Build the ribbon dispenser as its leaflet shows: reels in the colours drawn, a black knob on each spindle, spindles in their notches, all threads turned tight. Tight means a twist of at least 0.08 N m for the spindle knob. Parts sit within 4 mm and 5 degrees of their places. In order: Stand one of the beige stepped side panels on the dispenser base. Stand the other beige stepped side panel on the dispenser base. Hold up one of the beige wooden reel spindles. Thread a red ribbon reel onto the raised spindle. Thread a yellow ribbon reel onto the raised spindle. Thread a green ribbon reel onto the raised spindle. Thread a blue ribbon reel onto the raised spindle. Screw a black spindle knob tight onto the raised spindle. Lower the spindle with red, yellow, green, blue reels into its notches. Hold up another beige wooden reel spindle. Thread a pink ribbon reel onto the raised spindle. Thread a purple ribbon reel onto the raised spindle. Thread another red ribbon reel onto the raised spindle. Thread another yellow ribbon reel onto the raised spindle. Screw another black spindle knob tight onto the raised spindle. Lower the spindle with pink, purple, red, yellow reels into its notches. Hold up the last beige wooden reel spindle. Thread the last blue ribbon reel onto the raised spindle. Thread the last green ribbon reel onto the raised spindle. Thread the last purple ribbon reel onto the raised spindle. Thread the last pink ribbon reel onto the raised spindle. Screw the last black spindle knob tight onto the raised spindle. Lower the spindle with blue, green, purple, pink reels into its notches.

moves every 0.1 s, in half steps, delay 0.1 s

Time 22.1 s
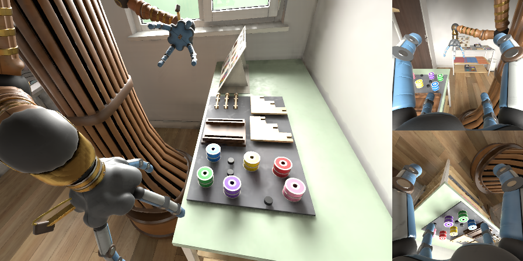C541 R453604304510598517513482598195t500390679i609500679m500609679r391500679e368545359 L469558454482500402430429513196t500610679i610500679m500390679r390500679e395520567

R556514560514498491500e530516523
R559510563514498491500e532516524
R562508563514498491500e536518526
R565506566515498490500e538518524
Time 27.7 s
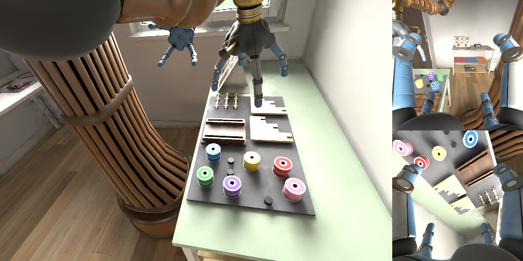C541 R531571385509599512498488599195t500390679i609500679m500609679r391500679e472493287 L469558454482500402430429513196t500610679i610500679m500390679r390500679e395520567

R464514483493508507500e512464490
R467514480495510506500e511462488
R468512481495510506500e509464487
R470510483495508506500e508468488
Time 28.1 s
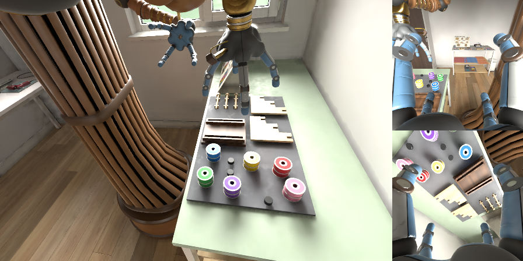C541 R524574381506600507506492600195t500390679i609500679m500609679r391500679e474485284 L469558454482500402430429513196t500610679i610500679m500390679r390500679e395520567

R471510481496508504500e507470493
R473508483496508504500e507472493
R475506482496508504500e507476496
R475506485496506504500e507478496
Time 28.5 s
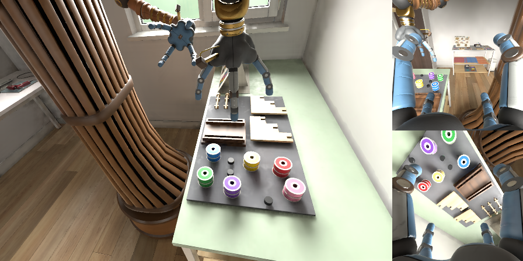C541 R518576377503600504512496599195t500390679i609500679m500609679r391500679e475479282 L469558454482500402430429513196t500610679i610500679m500390679r390500679e395520567

R480506487496506504500e507482498
R483504486497504503500e504484498
R484504488497504503500e504486498
R487502491497504503500e506488500
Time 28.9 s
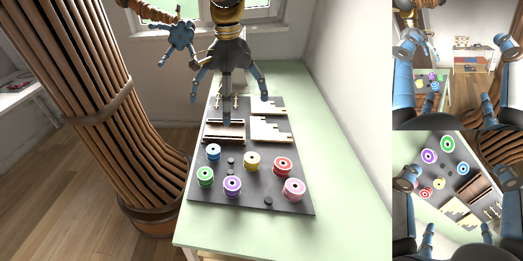C541 R514578374501600501516499599195t500390679i609500679m500609679r391500679e476475281 L469558454482500402430429513196t500610679i610500679m500390679r390500679e395520567

R490502493e506488500
R491502495500502500500e503490500
R494500497e501496501
Re501498501
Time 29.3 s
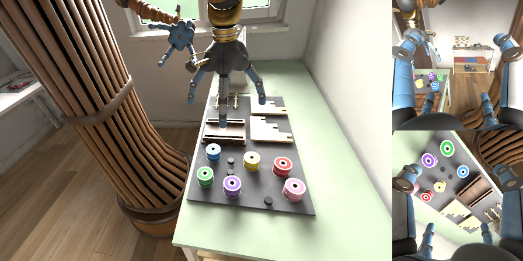C541 R513578373500600501518499598195t500390679i609500679m500609679r391500679e476473281 L469558454482500402430429513196t500610679i610500679m500390679r390500679e395520567

hold
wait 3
R496498499
hold
hold
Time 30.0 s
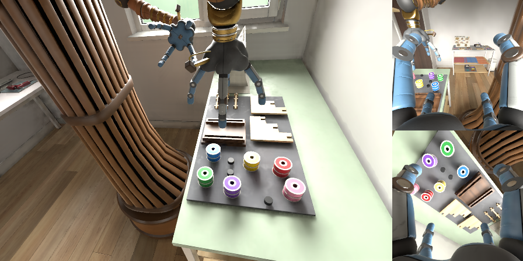C541 R513578372500600501518499598195t500390679i609500679m500609679r391500679e476473281 L469558454482500402430429513196t500610679i610500679m500390679r390500679e395520567

hold
R497504500e503508503 L499506499e506506503
R497520500e503524503 L499520499e506522503
R499536501e503540503 L497536500e503538500
R500544500e503546503 L499544501e501544499
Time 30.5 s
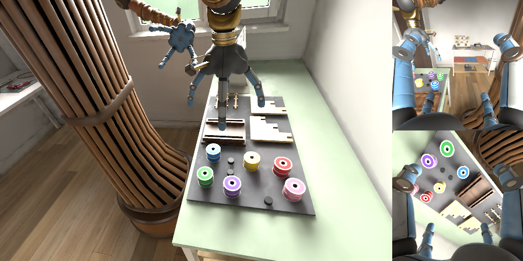C541 R513583373500600501518499598195t500390679i609500679m500609679r391500679e476478281 L469563454482500402430429513196t500610679i610500679m500390679r390500679e395524567

R499544499e503544503 L497546500e501544499
R497538500e501542501 L497540500e503542500
R497524500e503530500 L497524500e501532501
Re501512501
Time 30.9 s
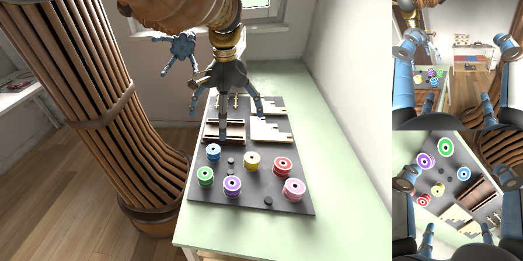C541 R513591372500600501518499598195t500390679i609500679m500609679r391500679e476486281 L469571454482500402431429513196t500610679i610500679m500390679r390500679e395532567

hold
hold
hold
hold
E505500
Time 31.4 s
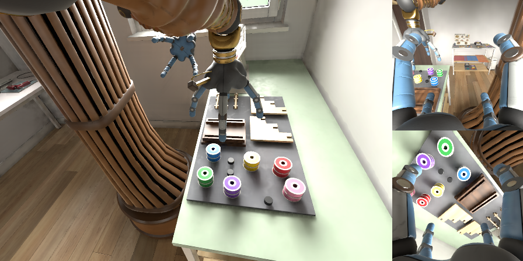C541 R513591372500600501518499598195t500390679i609500679m500609679r391500679e476486281 L469571454482500402430429513196t500610679i610500679m500390679r390500679e395532567

E526500
E558499
E590499
E610498
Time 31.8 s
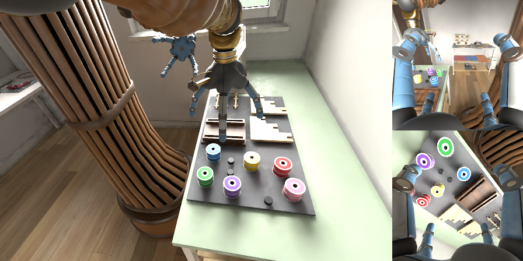C541 R513591372500600501518499598195t500390679i609500679m500609679r391500679e476486281 L469571454482500402430429513196t500610679i610500679m500390679r390500679e395533567

E613498
E598499
R497500499498500501500 E567499
hold
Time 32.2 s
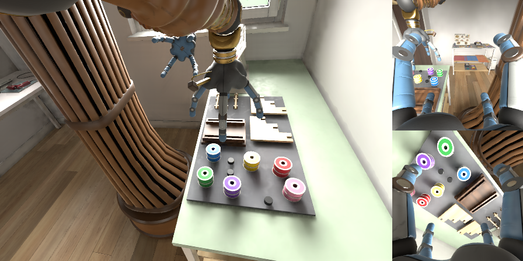C541 R513591372500600500518500598195t500390679i609500679m500609679r391500679e476486281 L469571454482500402430429513196t500610679i610500679m500390679r390500679e395533567

L498500500
hold
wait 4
Ri504500499r496500499
Ri514500494r486500494
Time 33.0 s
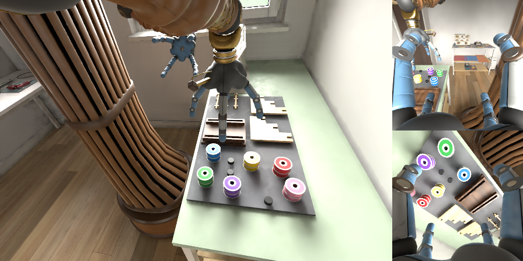C541 R513591372500600500518500598195t500390679i610500679m500609679r390500679e476486281 L469571454482500402430429513196t500610679i610500679m500390679r390500679e395533567

Ri521500489r479500489
Ri524500486r476500486
Ri518500489r482500489
Ri513500491r487500491
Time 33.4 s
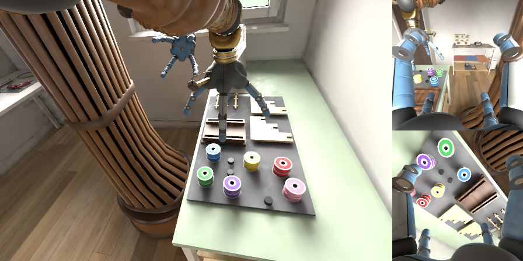C541 R513591372500600500518500598195t500390679i635500666m500609679r365500666e476486281 L469571454482500402430429513196t500610679i610500679m500390679r390500679e395533567

Ri509500493r491500493
Ri507500494r493500494
Rt500501500i505500496m500499500r495500496 Lt500499500i499500500m500501500r501500500
R516506516t500507500m500494500 Lt500493500i493500500m500507500r507500500
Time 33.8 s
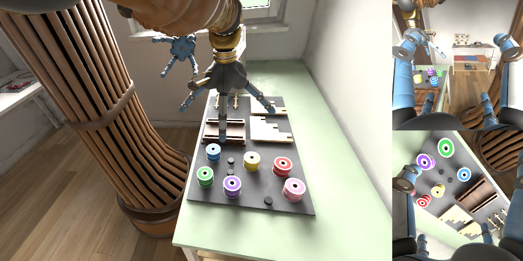C541 R513591372500600500518500598195t500391679i645500658m500609679r355500658e476486281 L469571454482500402430429513196t500609679i610500679m500390679r390500679e395533567

R543518539t500512500m500488500 Lt500488500i488500500m500512500r512500500
R566530558t500511500m500489500 Lt500489500i489500500m500511500r511500500
R577534569t500509500m500489500 Lt500492500i489500500m500511500r511500500
R584536574t500506500m500489500 Lt500495500i489500500m500511500r511500500
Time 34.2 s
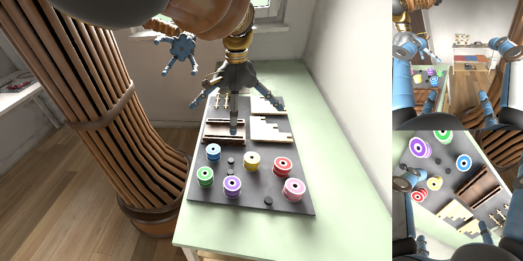C541 R526597384499600500518501598172t500404679i646500657m500596679r354500657e489493293 L469571454482500402430429512173t500596679i596500679m500404679r404500679e395533567

R584536574t500505500m500489500 Lt500495500i489500500m500511500r511500500
R582536574t500505500m500489500e561528585 Lt500494500i489500500m500511500r511500500
R584536574t500507500m500489500e558524589 Lt500493500i489500500m500511500r511500500
R586536573t500508500m500489500e553524594 Lt500492500i489500500m500511500r511500500
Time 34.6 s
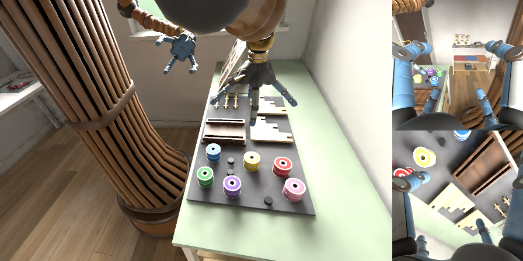C541 R545606400498600499518501598151t500411679i646500657m500582679r354500657e503500313 L469571454482500402430429513152t500589679i582500679m500418679r418500679e395533567

R586536571t500508500m500489500e547524597 Lt500492500i489500500m500511500r511500500
R584536572501502496500t500508500m500489500e541524600 Lt500491500i488500500m500512500r512500500
R584534570t500508500m500489500e536520602 Lt500491500i488500500m500512500r512500500
R579536566t500508500m500488500e530520607 Lt500491500i488500500m500512500r512500500
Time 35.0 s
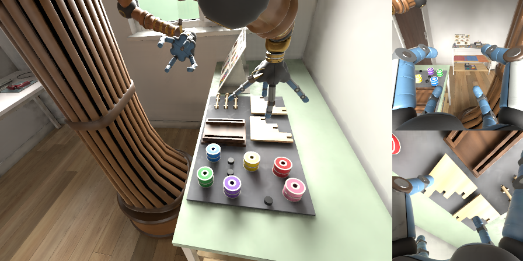C541 R564614416498600499519501598128t500422679i646500657m500569679r354500657e512505335 L469571454482500402430429513127t500578679i568500679m500432679r432500679e395532567

R575536563t500508500m500488500e524520610 Lt500491500i488500500m500512500r512500500
R568538558t500508500m500488500e518520609 Lt500490500i488500500m500512500r512500500
R563540550t500511500m500487500 Lt500488500i488500500m500512500r512500500
R554538543t500512500m500487500 Lt500488500i487500500m500513500r513500500
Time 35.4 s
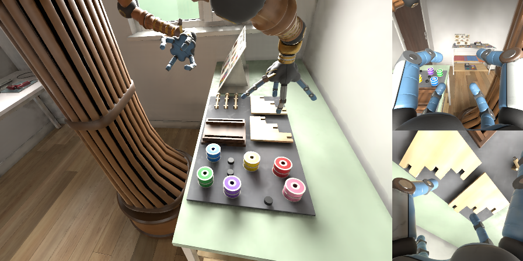C541 R580623429498600500518501598103t500432679i646500657m500555679r354500657e517509360 L469571454482500402430429513100t500565679i554500679m500446679r446500679e395533567

R543532535t500512500m500488500 Lt500488500i487500500m500513500r513500500
R529520520t500513500m500494500 Lt500487500i487500500m500513500r513500500
R511506507499500496500t500513500m500496500 Lt500487500i494500500m500506500r506500500
Rt500513500 Lt500487500i495500500m500505500r505500500
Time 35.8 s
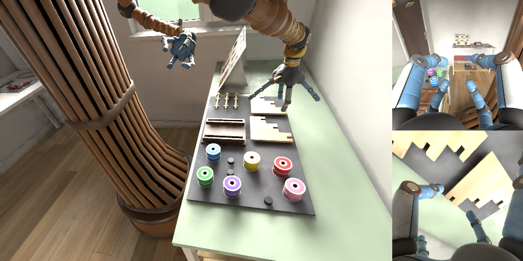C541 R587628435499600499519501598076t500449679i646500657m500544679r354500657e516511374 L469571454482500402430429513070t500549679i540500679m500460679r460500679e395533567

Rt500504498i498500501m500491497r502500501 Lt500497499i497500499m500503499r503500499
Rt500501500i499500500m500499500r501500500 Lt500493497i486500495m500514495r514500495
Rt500502500i501500500m500501500r499500500 Lt500496500i499500500m500501500r501500500
Lt500497501
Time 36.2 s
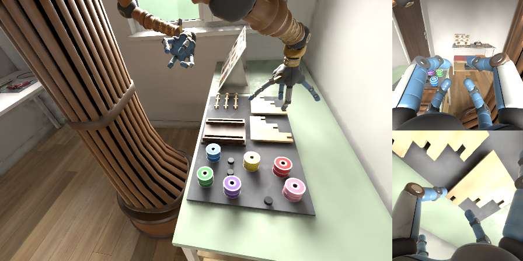C541 R587628435500600499519501598067t500455679i645500658m500541679r355500658e516511374 L469571454482500402430429513052t500540678i532500677m500468677r468500677e395533567

Lt500498501
hold
Lt500498500
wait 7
R496498497 L496498497
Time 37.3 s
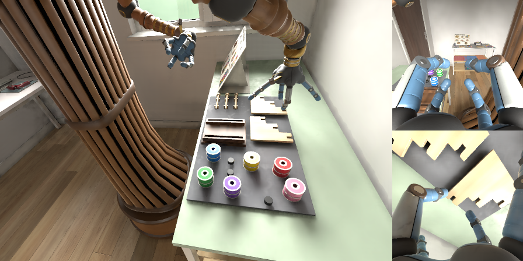C541 R587628435500600499519501598066t500457679i646500657m500543679r354500657e516511374 L469571454482500402430429513055t500538679i537500679m500463679r463500679e395533567

hold
hold
hold
R498520498
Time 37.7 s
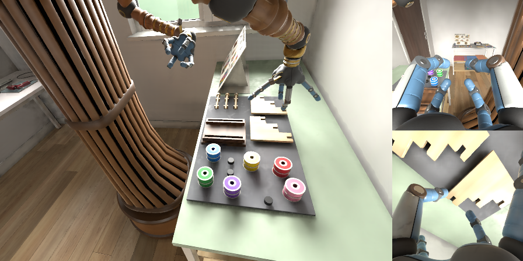C541 R587628435500600499519501598066t500457679i646500657m500543679r354500657e516511373 L469571454482500402430429513055t500538679i537500679m500463679r463500679e395532567

R498540498
R498546498
R500538498
R498530498
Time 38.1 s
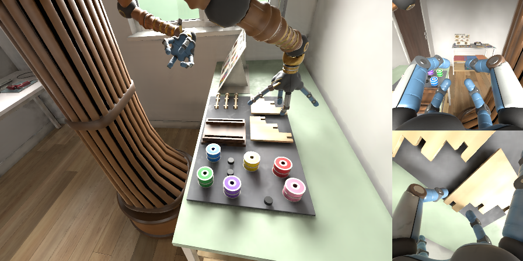C541 R587638435499600500519501598066t500457679i646500657m500543679r354500657e513516382 L469571454482500402430429513055t500538679i537500679m500463679r463500679e395532567

R498520496
R498510496
hold
hold
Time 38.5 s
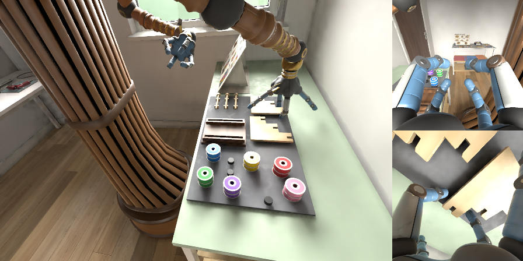C541 R587641434500600499519501598066t500457679i646500657m500543679r354500657e512517385 L469571454482500402430429513055t500538679i537500679m500463679r463500679e395532567

hold
Rt500506500m500494500
Rt500511500m500489500
Rt500512500m500488500
Rt500503499i499500501m500495498r501500501
Rt500505497i494500505m500491496r506500505
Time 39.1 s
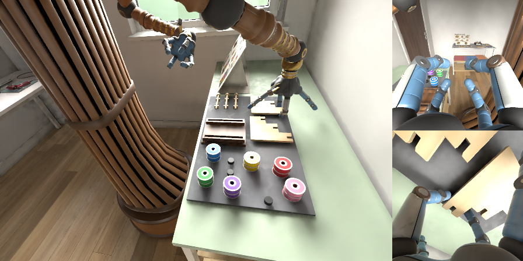C541 R587641434500600499519501598048t500467679i646500657m500534680r354500657e512517385 L469571454482500402430429513055t500538679i537500679m500463679r463500679e395532567

Rt500508496i492500506m500488494r508500506
R496490499i492500506m500489496r508500506
R496478499i492500506r508500506
R496460499t500507497i492500506r508500506e516478470
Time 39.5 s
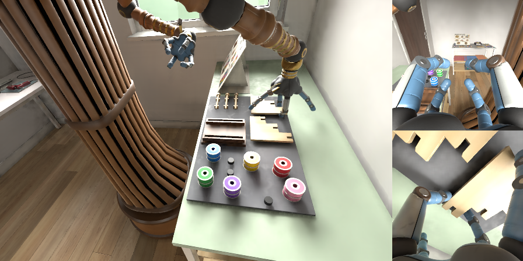C541 R587640434500600499518501598046t500468678i638500664m500533678r362500664e512517382 L469571454482500402430429513055t500538679i537500679m500463679r463500679e395532567

R496444499i492500505r508500505
R494428499i492500505r508500505
R492418499i492500505r508500505
R492412499i492500505r508500505e520458455
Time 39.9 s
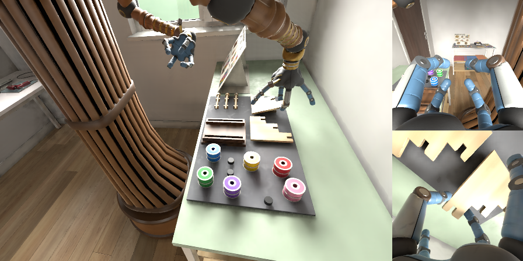C541 R586627435500600499518501598046t500468678i628500670m501533678r372500670e517509370 L469571454482500402430429513055t500538679i537500679m500463679r463500679e395532567

R492412499i492500504r509500505e519456461
R492412499i491500504r509500504e518458467
R492414499e514458472
R488414498500496502500e512458470
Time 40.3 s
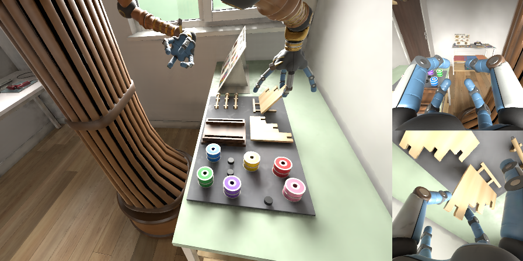C541 R585608435501600499519501598046t500468678i618500675m500533678r382500676e521500360 L469571454482500402430429513056t500538679i537500679m500463679r463500679e395532567

R481416496500490502500e510460468
R473434491502478504500
R464464485503466504500
R455488480503458504500
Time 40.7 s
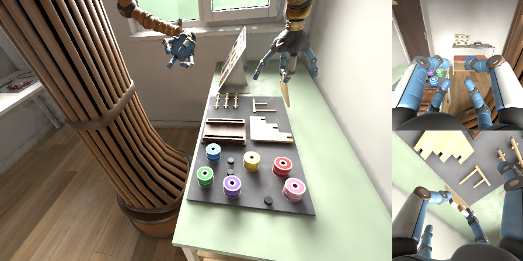C541 R580593433500600500506500600046t500468678i616500676m500534679r384500676e521493350 L469571454482500402430429513056t500538679i537500679m500463679r463500679e395532567

R455496480503454504500e493494465
R455498480503456504500e494492467
R455496480503456504500e492496467
R455498480502456504500e492496469
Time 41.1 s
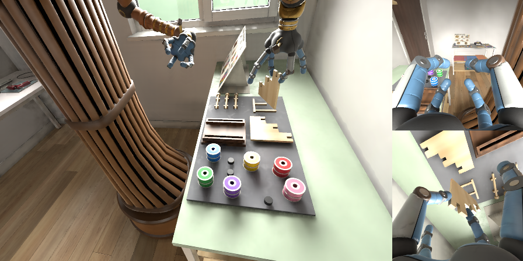C541 R571592429498600501472498596046t500468678i616500676m500533678r384500676e520492342 L469571454482500402430429513056t500538679i537500679m500463679r463500679e395532567

R455498480503456504500
R455498480502456502500
R455498480504456501500
R455498480504456503500
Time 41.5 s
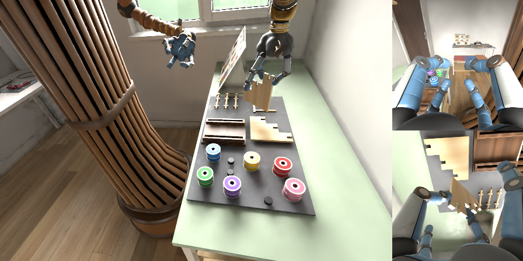C541 R561592425496600502441496581044t500468678i616500676m500532678r384500676e517491334 L469571454482500402430429513056t500538679i537500679m500463679r463500679e395532567

R455498480503456504500e495490478
R455498478503456504500e495486478
R455496480502456504500
R453498480503456504500i499500501m500488495
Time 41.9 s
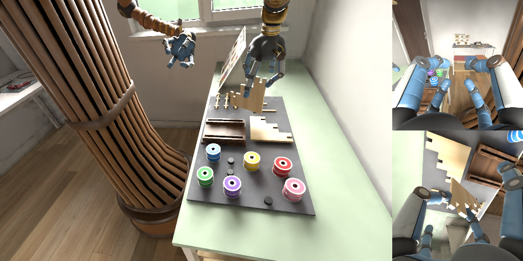C541 R551592421494600503417493556046t500468678i616500676m500533679r384500676e515489328 L469571454482500402430429513056t500538679i537500679m500463679r463500679e395532567

R455498480502456502500
R451502482502460502500 L497498496
R444506487502464504500e494494483
R445510493502474502500e497498490
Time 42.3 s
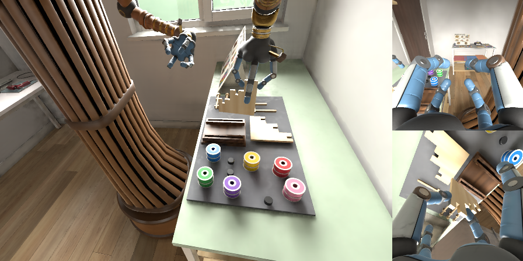C541 R541593417492600502404491526046t500468678i615500677m500533679r384500676e513488323 L469571454482500402430429513056t500538679i537500679m500463679r463500679e395532567

R453512498
R466510502
R484504502498500502500
hold
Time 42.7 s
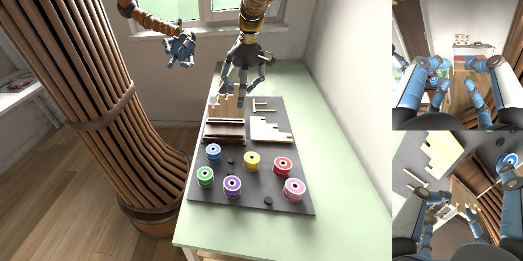C541 R532595417491600502402491518046t500468678i615500677m500533679r384500676e513489322 L469571454482500402430429513056t500538679i537500679m500463679r463500679e395533567

hold
hold
R497500496502500502500
R497504494
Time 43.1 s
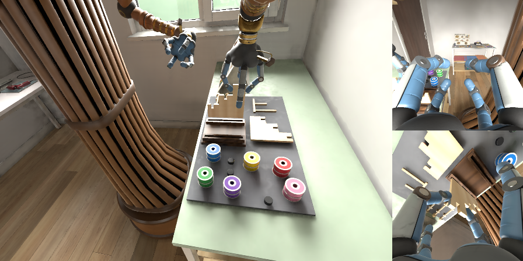C541 R533595418490600501402490518046t500468678i615500677m500533679r384500676e513489322 L469571454482500402430429513056t500538679i537500679m500463679r463500679e395533567

R497506494500500502500
R497508496
R500506498500500502500
R499506496500500502500
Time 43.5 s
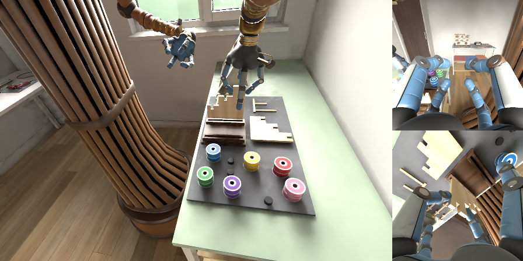C541 R533597417489599502402489518046t500468678i615500677m500533679r384500676e512490322 L469571454482500402430429513056t500538679i537500679m500463679r463500679e395533567

R497506496500500502500
R497506496
hold
hold
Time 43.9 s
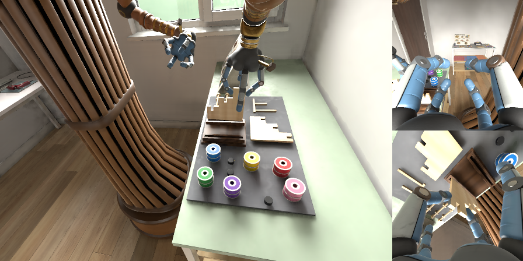C541 R533599416488599502402488518046t500468678i615500677m500533679r384500676e512491322 L469571454482500402430429513056t500538679i537500679m500463679r463500679e395533567

R498498498
hold
hold
hold
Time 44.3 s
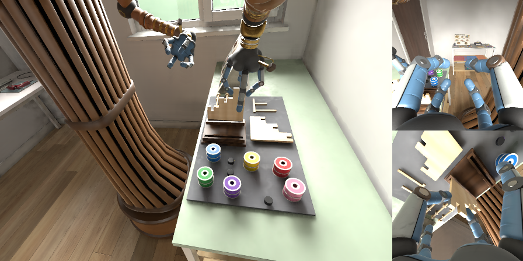C541 R533599416488599502402488518046t500468678i615500677m500533679r384500676e512491322 L469571454482500402430429513056t500538679i537500679m500463679r463500679e395533567

hold
hold
hold
hold
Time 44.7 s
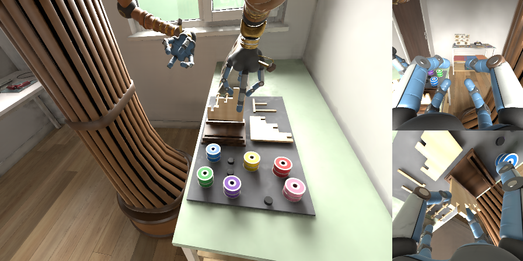C541 R533599416488599502402488518046t500468678i615500677m500533679r384500676e512491322 L469571454482500402430429513056t500538679i537500679m500463679r463500679e395533567

hold
hold
hold
hold
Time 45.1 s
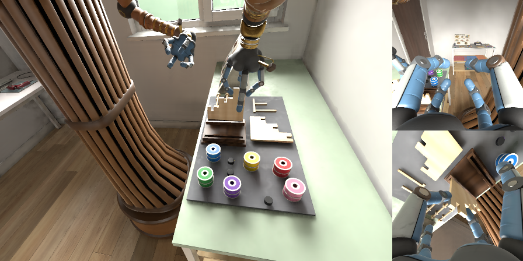C541 R533599416488599502402488518046t500468678i615500677m500533679r384500676e512491322 L469571454482500402430429513056t500538679i537500679m500463679r463500679e395533567

hold
hold
R498498500
R498496502
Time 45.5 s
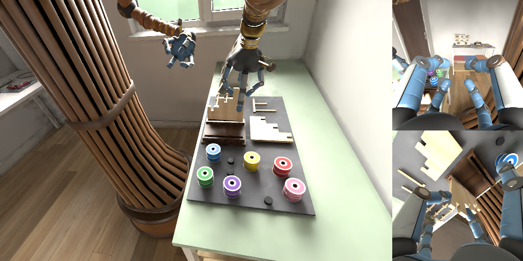C541 R533599416488599502402488518046t500468678i615500677m500533679r384500676e512491322 L469571454482500402430429513056t500538679i537500679m500463679r463500679e395533567

R496494503
R498494502
R498496502
hold
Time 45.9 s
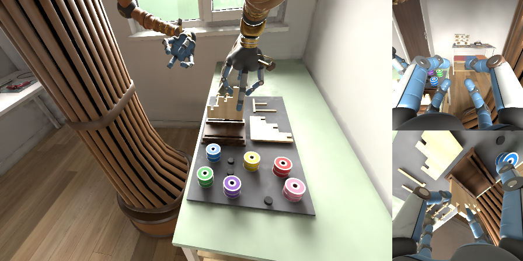C541 R533598417488599502402488518046t500468678i615500677m500533679r384500676e513491323 L469571454482500402430429513056t500538679i537500679m500463679r463500679e395533567

hold
hold
R498502498
R498504498500500502500
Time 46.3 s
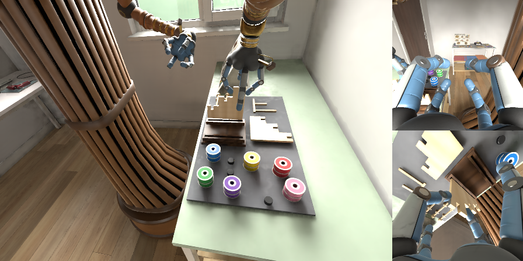C541 R533598417488599502402488518046t500468678i615500677m500533679r384500676e512491323 L469571454482500402430429513056t500538679i537500679m500463679r463500679e395533567

R498504498
R500504498
R500506498
R500506498
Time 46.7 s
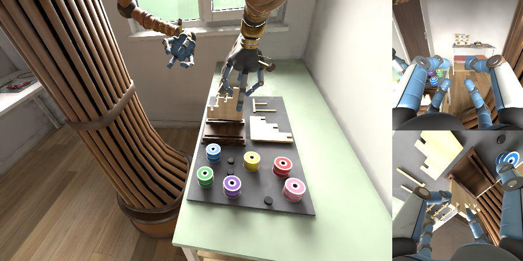C541 R533600418487599502403487518046t500468678i615500677m500533679r384500676e512492324 L469571454482500402430429513056t500538679i537500679m500463679r463500679e395533567

R500506498
R498504498
R498502498
hold
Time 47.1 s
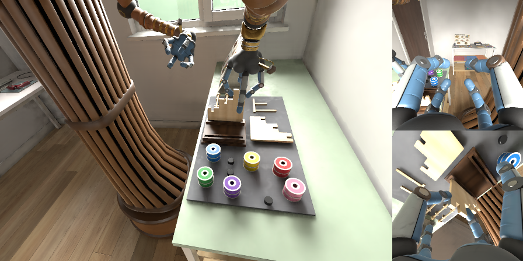C541 R533601417487599502403487518046t500468678i615500677m500533679r384500676e512493324 L469571454482500402430429513056t500538679i537500679m500463679r463500679e395533567

hold
hold
R502498498
R505500495
R501506496500500498500
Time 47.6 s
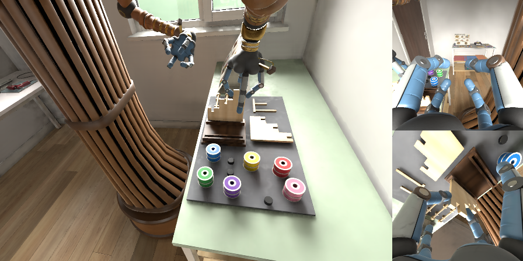C541 R534601417487599502403487518046t500468678i615500677m500533679r384500676e512493324 L469571454482500402430429513056t500538679i537500679m500463679r463500679e395533567

R496510499
R490510499499500496500e500500502
R486510500501500492500e500496498
R486508500501500492500e498502498
